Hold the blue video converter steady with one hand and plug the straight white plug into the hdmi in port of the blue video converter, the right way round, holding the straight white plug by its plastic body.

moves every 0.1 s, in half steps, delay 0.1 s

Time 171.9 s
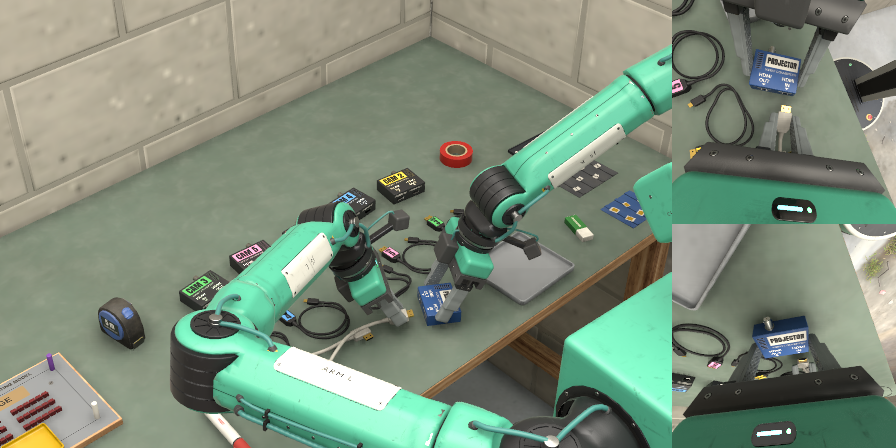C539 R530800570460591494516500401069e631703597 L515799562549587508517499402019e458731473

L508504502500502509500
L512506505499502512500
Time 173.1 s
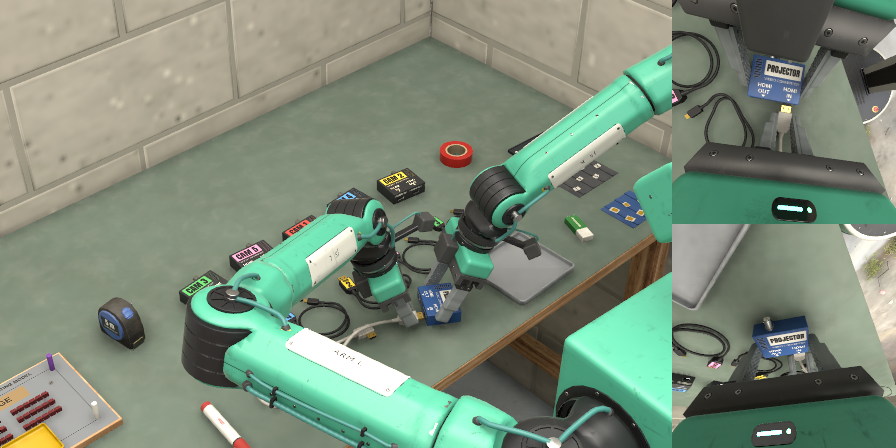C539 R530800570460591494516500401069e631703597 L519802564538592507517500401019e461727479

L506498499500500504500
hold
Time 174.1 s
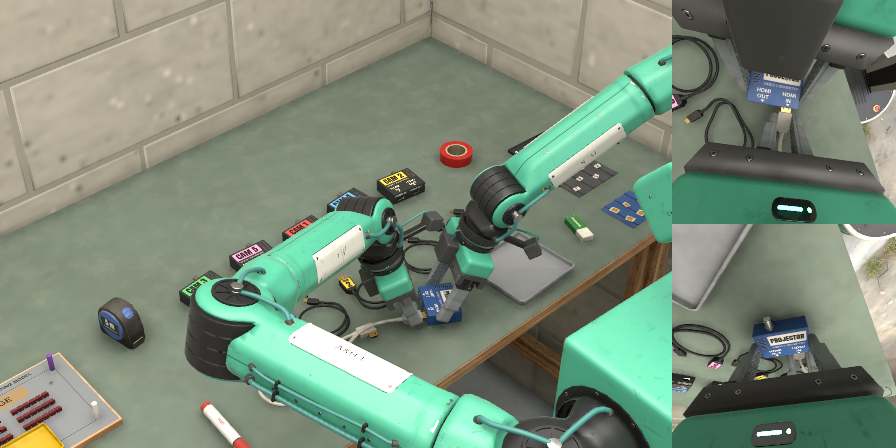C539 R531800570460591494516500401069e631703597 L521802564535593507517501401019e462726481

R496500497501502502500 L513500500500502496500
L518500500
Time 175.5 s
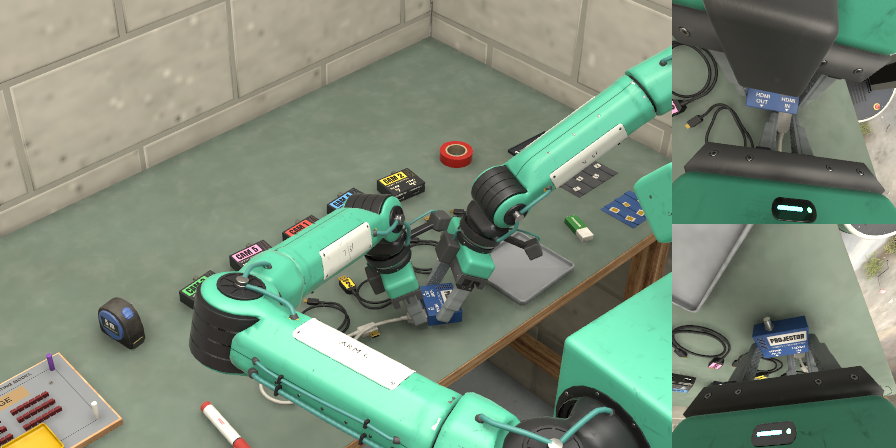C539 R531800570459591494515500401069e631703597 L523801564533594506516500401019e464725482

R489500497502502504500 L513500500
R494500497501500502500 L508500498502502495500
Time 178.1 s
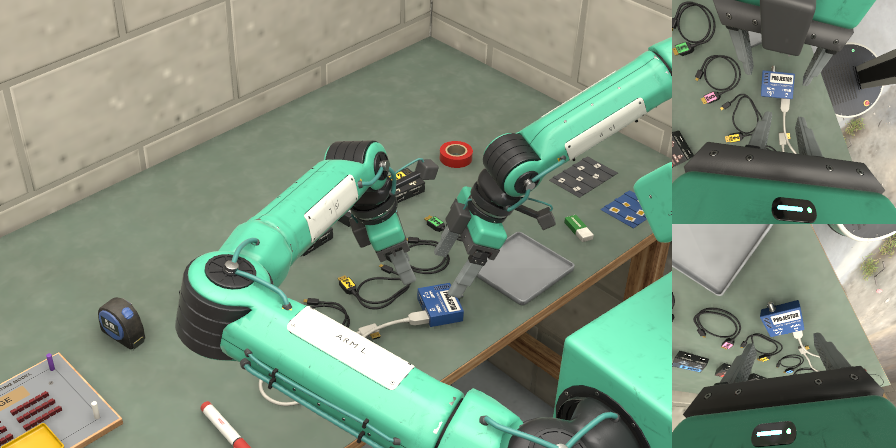C539 R535784570460591495516501401085e639696595 L518778564534594506515500401036e462713477

R508462498e516488496
R504482498e507500501
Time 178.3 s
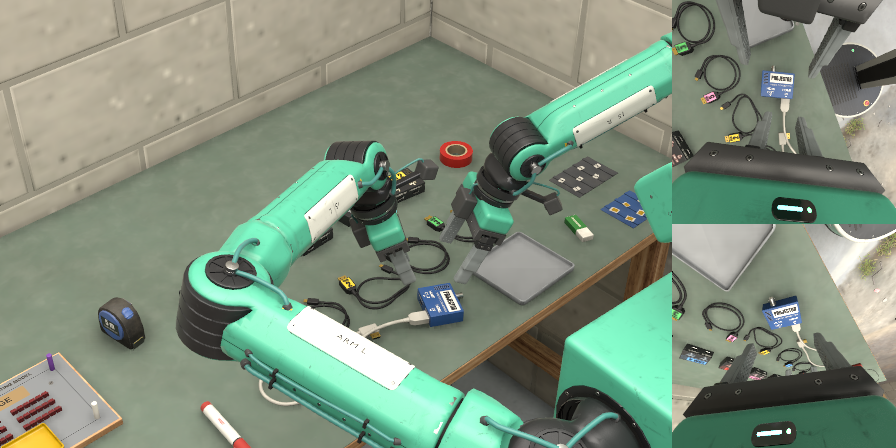C539 R536778570460591495516501401085e643693594 L518778563534594506515500401036e462713477

Re501502502
hold
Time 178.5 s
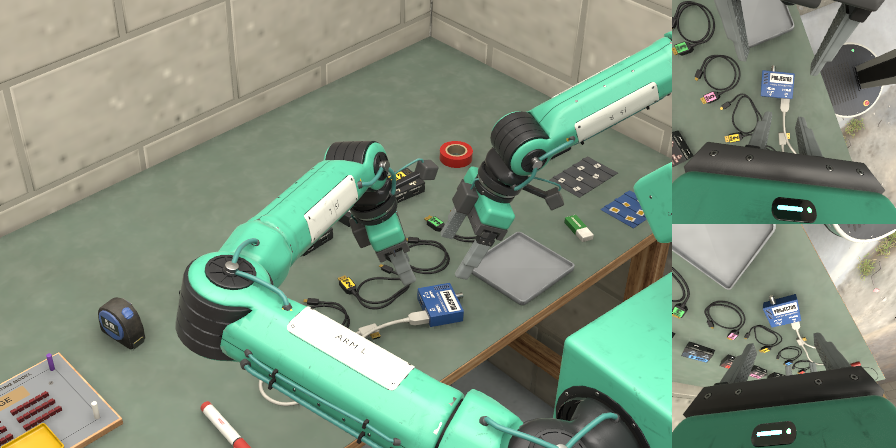C539 R536777570460591495516501401085e644693594 L518778564534594506515500401036e462713477

hold
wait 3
R498500496 L500498496
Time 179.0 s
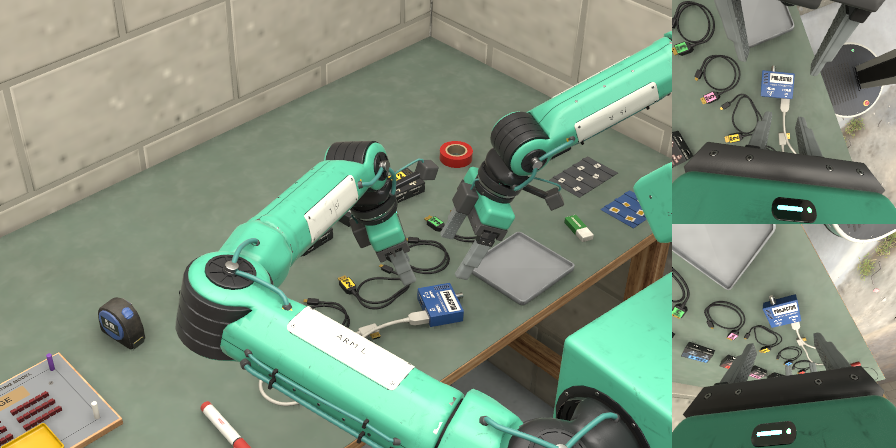C539 R536777570460591495516501401085e644693594 L518778564534594506515500401036e462713477

hold
hold
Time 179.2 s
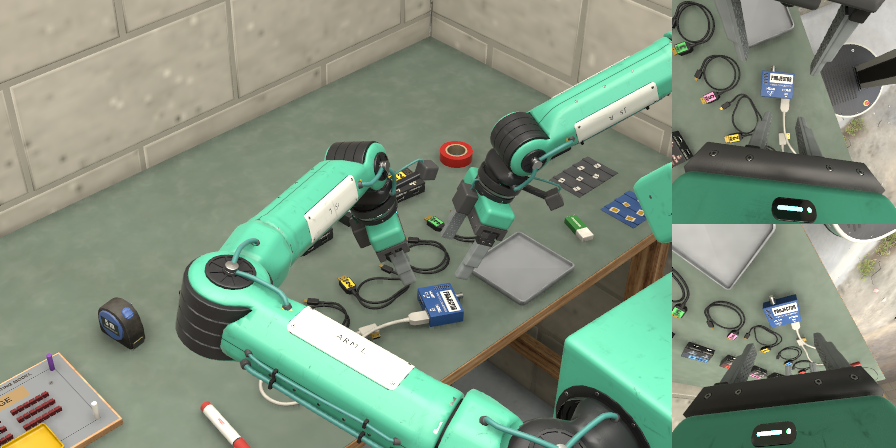C539 R536777570460592495516501401085e643693594 L518778563534594505515500401036e462713477

hold
hold
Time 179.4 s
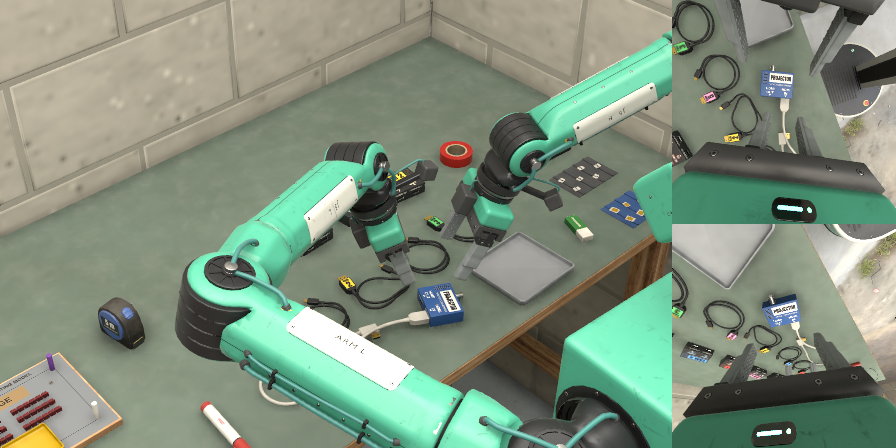C539 R536777570460592495516501401085e643693594 L517778563534594506515500401036e462713476

hold
hold
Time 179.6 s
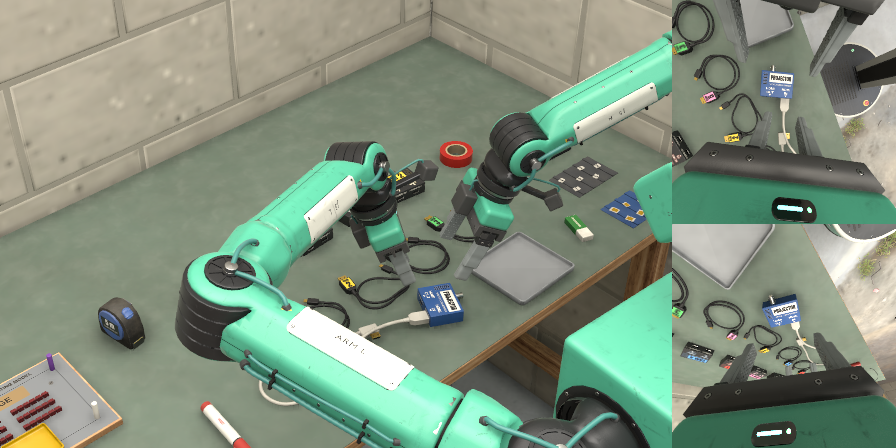C539 R536777570460592495516501401085e643693594 L518778563534594506515500401036e462713476

hold
hold
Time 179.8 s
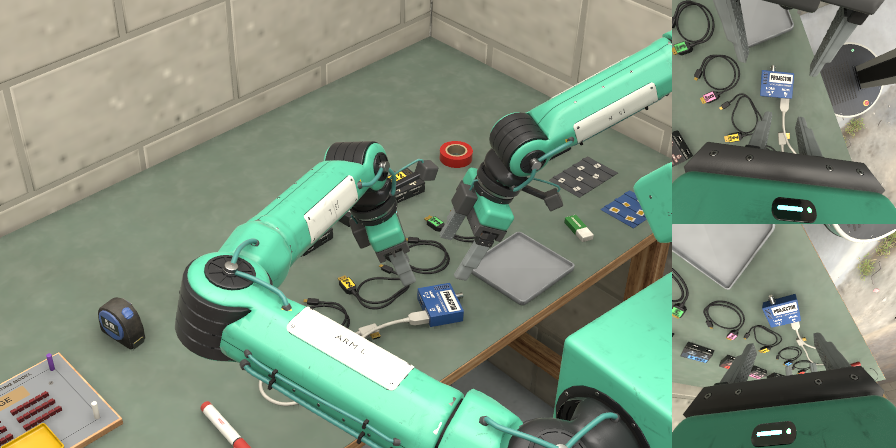C539 R536777570460592495516501401085e643693594 L517778563534594506515500401036e462713476

hold
hold
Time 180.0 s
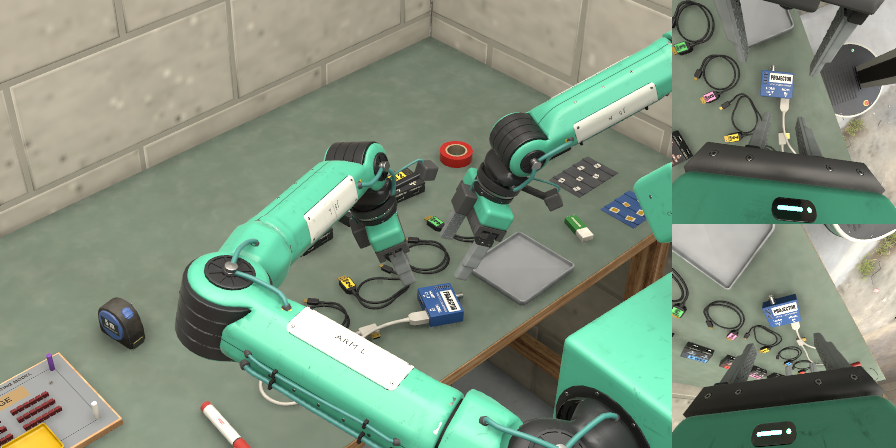C539 R536777570460592495516501401085e643693594 L517778563534594506515500401036e462713476

done
